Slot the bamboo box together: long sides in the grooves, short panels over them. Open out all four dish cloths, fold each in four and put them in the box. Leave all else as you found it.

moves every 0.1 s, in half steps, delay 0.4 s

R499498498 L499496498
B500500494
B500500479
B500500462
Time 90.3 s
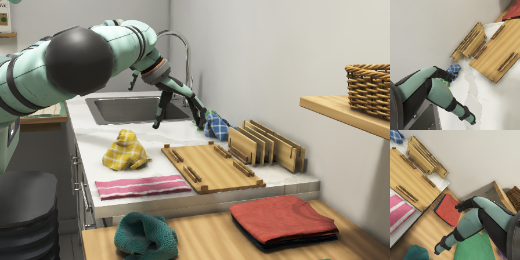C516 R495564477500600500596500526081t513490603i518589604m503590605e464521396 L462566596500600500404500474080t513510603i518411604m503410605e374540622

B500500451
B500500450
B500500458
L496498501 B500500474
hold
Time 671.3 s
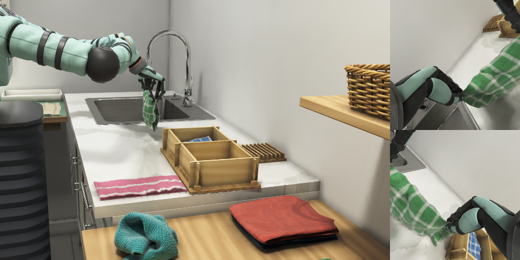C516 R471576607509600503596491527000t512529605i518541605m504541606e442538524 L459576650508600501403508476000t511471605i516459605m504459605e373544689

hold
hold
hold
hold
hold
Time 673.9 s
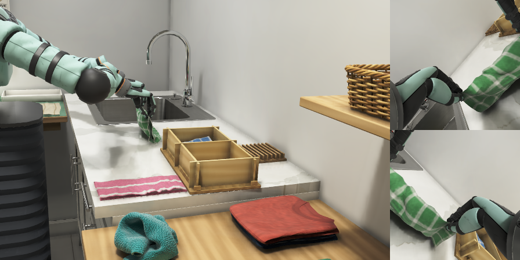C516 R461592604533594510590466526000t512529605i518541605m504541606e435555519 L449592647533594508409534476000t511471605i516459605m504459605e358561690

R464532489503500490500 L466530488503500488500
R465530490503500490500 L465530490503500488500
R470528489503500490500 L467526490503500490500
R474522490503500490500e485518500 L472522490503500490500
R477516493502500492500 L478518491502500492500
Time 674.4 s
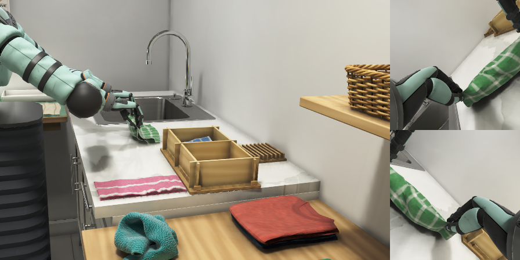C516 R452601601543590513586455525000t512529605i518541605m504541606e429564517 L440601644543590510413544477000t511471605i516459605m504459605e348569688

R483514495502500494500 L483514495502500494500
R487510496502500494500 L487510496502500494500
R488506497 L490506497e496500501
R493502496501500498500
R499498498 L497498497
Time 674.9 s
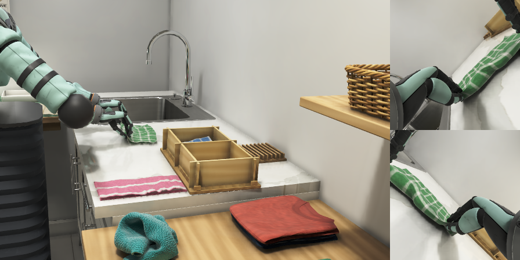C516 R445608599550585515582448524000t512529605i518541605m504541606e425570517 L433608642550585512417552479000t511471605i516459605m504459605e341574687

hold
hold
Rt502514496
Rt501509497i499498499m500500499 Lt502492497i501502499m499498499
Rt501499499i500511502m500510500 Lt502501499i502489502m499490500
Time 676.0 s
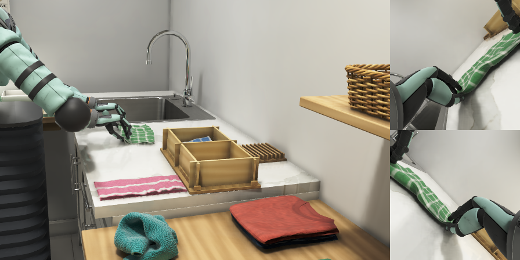C516 R444610599552584515581446523016t513524604i518552607m503552605e424571516 L431610642552584513418554479016t513476604i518446606m504447605e340574687

R496496499 L496496499t500503501
R494494498499500502500 L496494499499500502500
R493492496498500508500 L494492498498500508500t500503501
R491488495496500513500 L490488497497500512500
R488486497495500517500 L487486494497500516500t500499500
R488484497494500519500e506494500 L489484495496500520500
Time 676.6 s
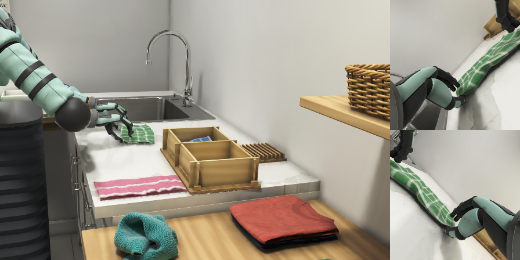C516 R443609599552584515581446523024t513521604i518558605m503558605e424571516 L431609642552585513418553479023t513479604i518443605m503442605e340574687

R490484497494500521500e508490500 L493484496493500523500
R495484496493500525500e508492500 L496484499493500525500
R499484498492500527500e508490500 L496484499492500527500
R501486498490500526500e507492504 L499484498492500527500
R498484499490500526500e508490507 L499482498492500527500
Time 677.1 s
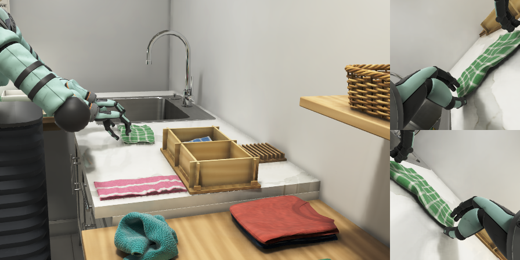C516 R440607598539592512588460526025t513521604i518558605m503558605e425570515 L428607641539592510411540477025t513480605i518443605m503442605e342572688

R496486499493500525500e508490507 L496486499492500527500
R498486499494500519500 L498486499494500521500
R499490498495500515500 L499488498497500516500
R499494498
L498496499499500502500
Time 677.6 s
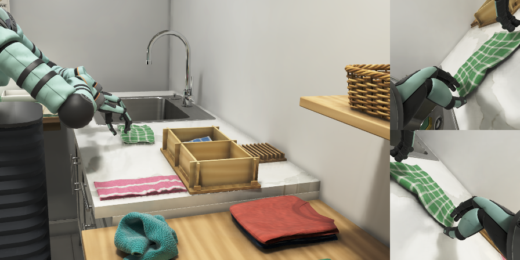C516 R439604598514599504595485528025t513521604i518558605m503557605e427567516 L427604641514599503404515475024t513479605i518442605m503442605e349568689

hold
hold
R500496500500494500500t500497500i500503500m500503500 L501498496
R502494499499486502500t500491500i500509500m500509500 L502498492
R507494496499478502500t500491500i500509500m500510500 L503498490499502502500
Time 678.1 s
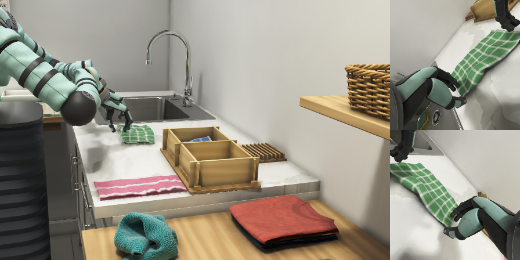C516 R439602597505600502596495528025t513521604i518558605m503558605e428566516 L427602641504600501403504475024t513479605i518442605m503442605e351567689

R512492495500472500500m500507500 L503500488
R512492495499470502500 L504500487e514498496
R510492495499470502500 L505500485499500502500
R509490497499470502500 L506500487499502502500
R511492497499470502500 L505498489499502502500
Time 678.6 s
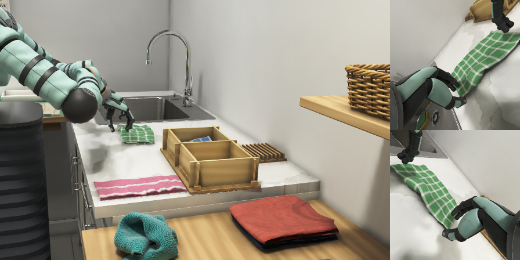C516 R440602597504600502592496540041t513513605i518566605m503566605e430562512 L428602640504600500403504476024t513479605i518442605m503442605e353567688

R511492497499470502500e511466476 L503498488
R509492497499470502500 L504500487499500502500
R509494498499470502500 L504502487
R508496500500470500500 L505504485499502502500
R505498504500468500500 L505504485499502502500
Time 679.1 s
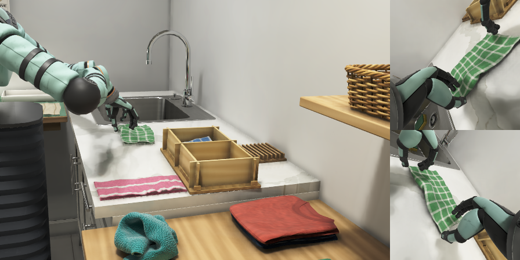C516 R444600596502600501576498565044t513511604i518567605m503568605e434553505 L429603636502600500403502477024t513479605i518442605m503442605e356567686

R505498504499468502500 L506504485499502504500
R505496504499470502500 L506504485
R505498504500470500500 L505504485499500502500
R505498504498470499500 L504506487499500502500
R505496504498470499500 L505504485499502502500
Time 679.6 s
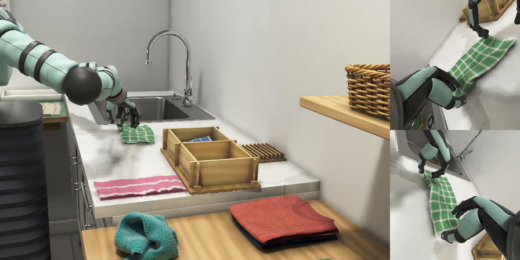C516 R446600597501600501553499585044t513511604i518567605m503568605e436547502 L431605632500600499403499478024t513479605i518442605m503442605e359568683

R505496506500470500500 L503504488499502502500
R505498506500470500500 L502508492499500502500
R504498507500468500500 L500510494
R502498509500468500500 L497510497
R503498509500470500500 L498510499
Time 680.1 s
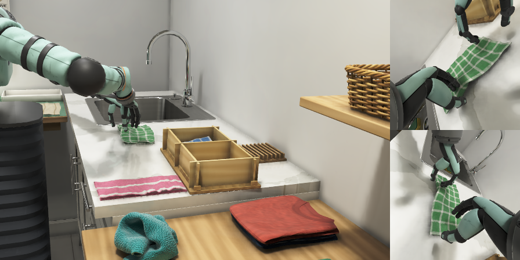C516 R448600598500600500527500596044t513511604i518567605m503568605e438542503 L433607628497600499402497479024t513479605i518442605m503442605e362569680

R504498507500470500500 L498508499
R502498509500472500500 L496498499
R499498512500476500500 L495484503
R498500514500478500500 L494472507
R497500518501480498500 L493464510500502500500
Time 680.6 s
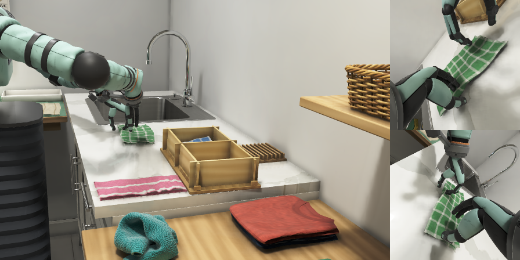C516 R450600600500600500498500600044t513511604i518567605m503568605e439540507 L433610627496600499402496479024t513479605i518442605m503442605e362571679

R493500523501486498500 L491458522499506496500
R490500528500494500500 L489456538501510490500
R488502534500498500500 L483456549501512488500
R487502536 L481456557502514486500
R487502536 L482456559502516486500
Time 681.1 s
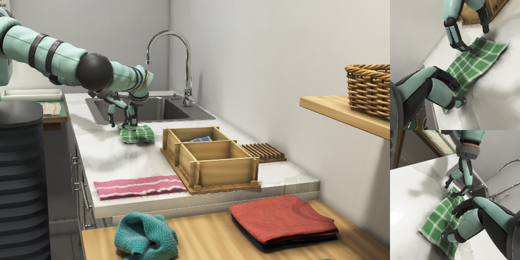C516 R450601604500600500476500597044t513511604i518567605m503568605e440542514 L432605629497600498402497480024t513479605i518443605m503442605e361568682

R487502536 L482456559502516486500e446450555
R487502536 L483456558500516485500
R488502534 L484456556500514485500
R490502526 L487464544501512488500
R492500519 L489474530502510492500
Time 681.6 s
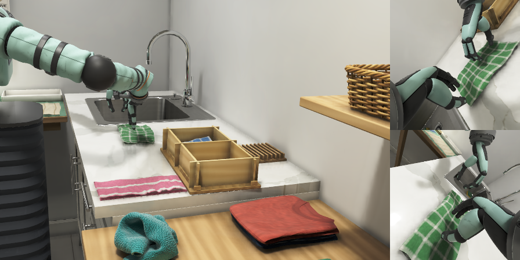C516 R448602614500600500474500597044t513511604i518567605m503568605e440544523 L429593644509600499401509493024t513479605i518443605m503442605e347557697

L494486515501504496500
L499494502501500498500
hold
hold
hold
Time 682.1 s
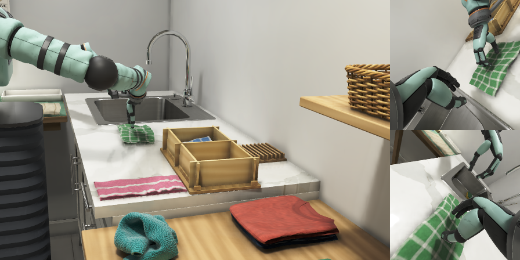C516 R446603622500600500474500597044t513511604i518567605m503568605e439545530 L426584657520598498402520505024t513479605i518443605m503442605e336547705

hold
R498502499
R498510499
R499518498
R499522498
R499520498
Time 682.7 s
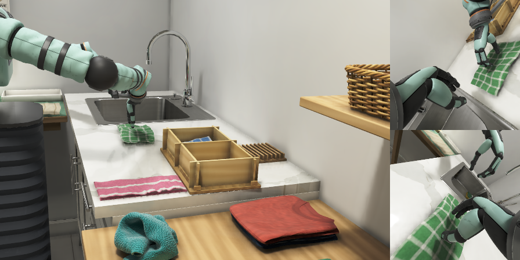C516 R446603622500600500474500597044t513511604i518567605m503568605e439545530 L426584657520598499402520505024t513479605i518443605m503442605e336548705

R499518496
R501514498
R499508498
R499506498
R499504498
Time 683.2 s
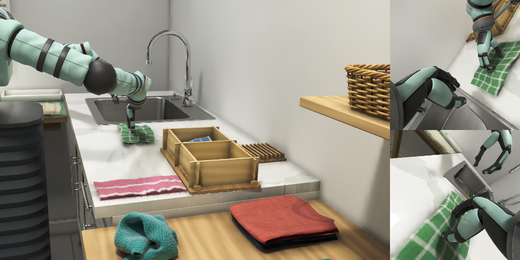C516 R446609622500600500474500597044t513511604i518567605m503568605e438549531 L426584657520598499402520505024t513479605i518443605m503442605e336548705

hold
R499500498
hold
hold
Rt500506500i500495500m500495500
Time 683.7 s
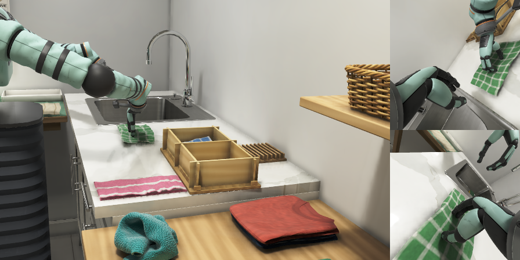C516 R446612622500600500474500597044t513511604i518567605m503568605e437550531 L426584657520598499402520505024t513479605i518443605m503442605e336548705

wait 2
Rt500505500i500496500m500496500
Ri500496500m500496500
Rt500504500i500496500m500496500
Rt500505500i500496500m500496500
Ri500496500m500496500
Rt500505500i500496500m500496500
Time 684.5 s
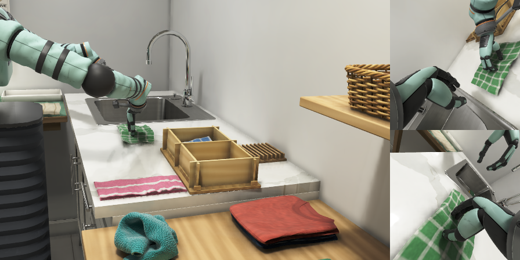C516 R446612622500600500474500597034t512516605i518561605m503562605e437550531 L426584657520598499402520505024t513479605i518443605m503442605e336548705

Rt500505500i500496500m500496500
R499502498t501506499i500496500m500496500
Rt501506499i500496500m500496500
Rt500505500i500496500m500496500
Ri500496500m500496500
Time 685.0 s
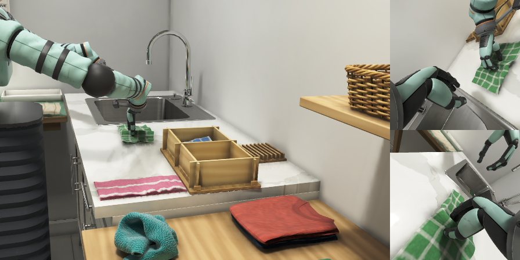C516 R446611622500600500474500597024t512520605i518556605m503556605e437550531 L426584657520598499402520505024t513479605i518443605m503442605e336548705

Rt500504500i500496500m500496500
Rt500505500i500495500m500495500
Rt500506500i500495500m500495500
Rt500506500i500495500m500495500
Rt500502500i500494500m500494500
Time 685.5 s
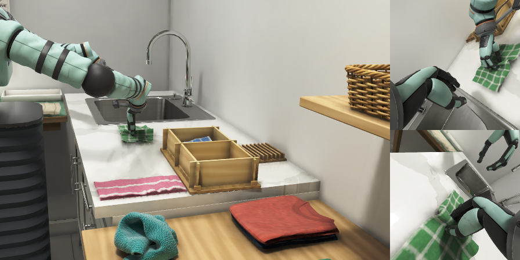C516 R446611622500600500474500597012t512525605i518550605m503550605e437550531 L426584657520598499402520505024t513479605i518443605m503442605e336548705

Rt500502499i500493499m500494500
Ri500493498m500499499
Rt501509498i499497499m500498499
Rt501514497i499496498m500497498
Rt502518495i499494497m500495497
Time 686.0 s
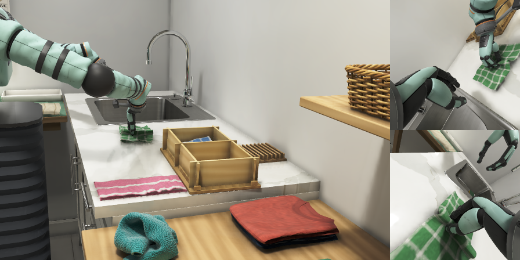C516 R446611622500600500474500597007t512526606i518545606m503545606e437550531 L426584657520598499402520505024t513479605i518443605m503442605e336548705

Rt502518495i499493497
Rm501496498
L498498499
hold
hold
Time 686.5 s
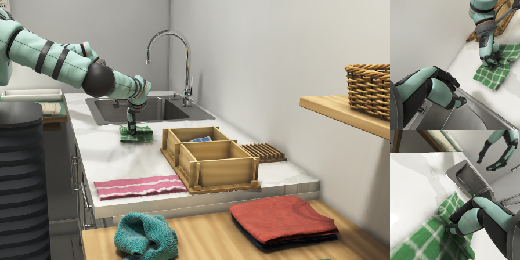C516 R446611622500600500474500597003t512526605i518541605m503543605e437550531 L426584657520598499402520505024t513479605i518443605m503442605e336548705

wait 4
R499500496t503519494i500492497m500496499
R499494496
R499488498t503519494i499492497e504488499
R498482499t503519494m500495498
R498476499
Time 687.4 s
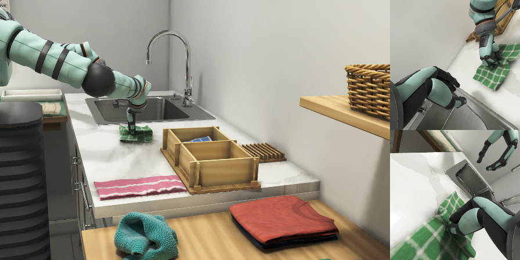C516 R446611622500600500474500597002t511527605i518540605m504543605e437550531 L426584657520598499402520505024t513479605i518443605m503442605e336548705

R497472497t503519494
R499466496
R499462496i499491496
R499460498m501494497
R499458498
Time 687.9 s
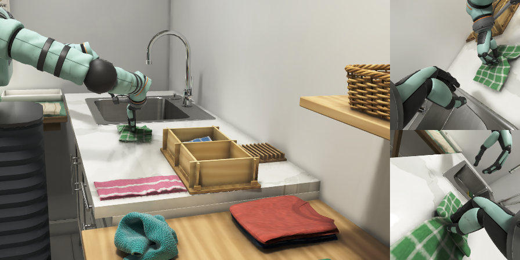C516 R446607622500600500474500597000t511529605i517540605m503543605e439546530 L426584657520598498402520505024t513479605i518443605m503442605e336548705

R501456496
R501454496
R502450492500504500500
R501444488500508500500
R501442488500510500500
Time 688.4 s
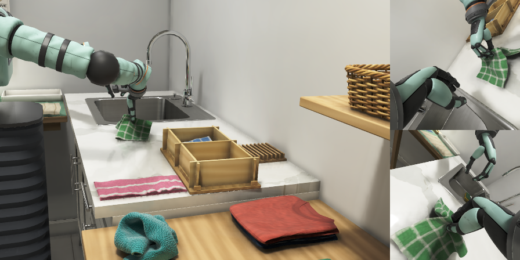C516 R446596622500600500474500597000t511529605i516541605m504543605e441540529 L426584657520598499402520505024t513479605i518443605m503442605e336548705

R503442488499510502500
R506442487500510500500
R504444487500510500500
R501454490500508500500
R500466494500506500500
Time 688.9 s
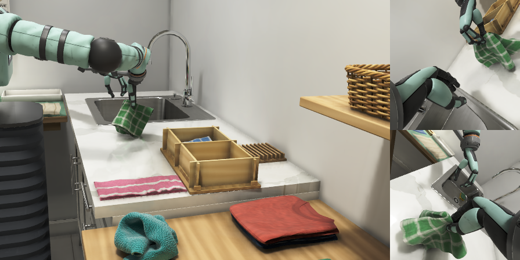C516 R447581619500600500481500598000t511529605i516541605m504543605e443531525 L426584657520598499402520505024t513479605i518443605m503442605e336548705

R499482496
hold
R499496498
hold
hold
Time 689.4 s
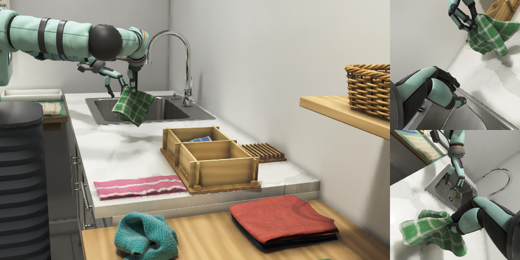C516 R448571617500600500488500599000t511529605i516541605m504543605e444524522 L426584657520598499402520505024t513479605i518443605m503442605e336548705

hold
hold
hold
hold
hold
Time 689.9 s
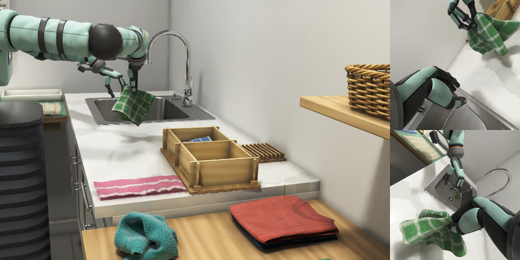C516 R448571617500600500488500599000t511529605i516541605m504543605e444524522 L426584657520598499402520505024t513479605i518443605m503442605e336548705

hold
hold
hold
hold
R501496490500504500500
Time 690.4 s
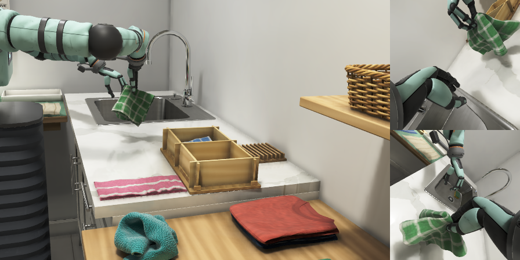C516 R448571617500600500488500599000t511529605i516541605m504543605e444524522 L426584657520598499402520505024t513479605i518443605m503442605e336548705

R502496480501510498500
R502496471501514498500
R506496464499518498500e499480468
R506496460499522498500
R505494462499522498500
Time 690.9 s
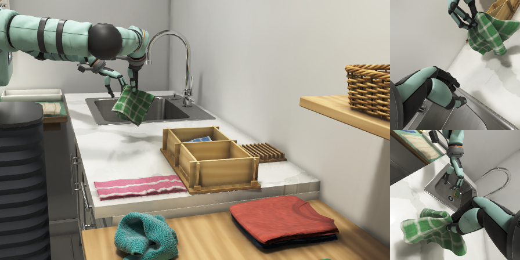C516 R448571616500600500491500600000t511529605i516541605m504543605e444523520 L426584657520598498402520505024t513479605i518443605m503442605e336548705

R505496462499520498500
R505496462499520496500
R505496462501522496500
R505496462501522498500
R507496462499522498500
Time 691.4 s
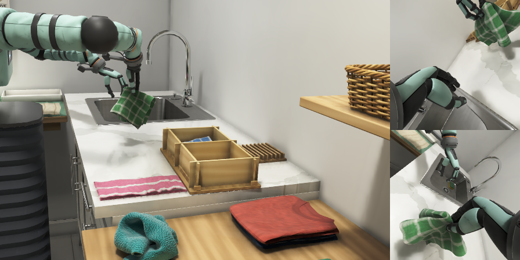C516 R450571606503600499511501599000t511529605i516541605m504543605e443518510 L426584657520598499402520505024t513479605i518443605m503442605e336548705

R507496462499520498500
R508496459497520497500
R511496457497522495500
R513498456497522495500
R514498454497520497500
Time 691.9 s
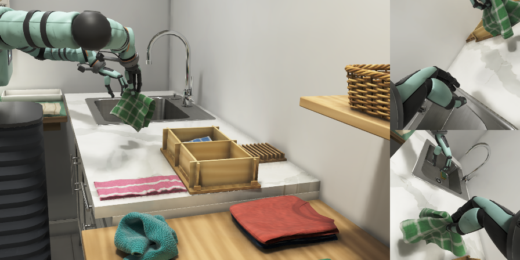C516 R452570595506600498531500595000t511529605i516541605m504543605e441516501 L426584657520598499402520505024t513479605i518443605m503442605e336548705

R514498454497520497500
R514500454497520497500
R515500455497522495500
R513498456497522495500
R514498454495520496500
